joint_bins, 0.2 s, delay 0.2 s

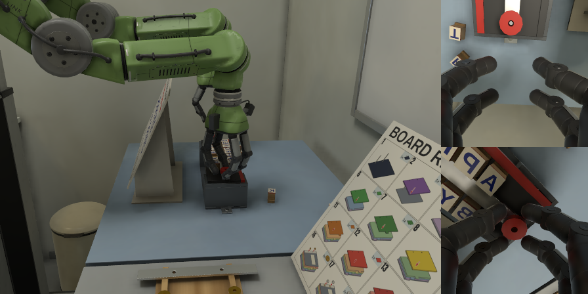R joints -11 -14 53 55 142 114 -162, 475 -125 93, 0 0 -100, 70 -71 0, 13, tips 19 -14 147, 18 14 146, -18 14 147, -18 -14 147. L joints -5 -23 70 48 39 -118 46, 469 166 131, -1 0 -100, -100 -4 1, 33, tips 19 24 146, 18 -25 147, -18 -24 146, -18 24 147. Torso joints 829. Base. Camera 374 -883 434, 11 93 -36, 99 -11 2

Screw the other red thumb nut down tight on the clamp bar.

128 128 128 128 128 128 128 12 128 132 128 128 125 128 128 123 129 128 131 128 128 128 128 128 128 128 128 67 128 128 128 128 128 128 128 128 128 128 128 128 128 128 128 128
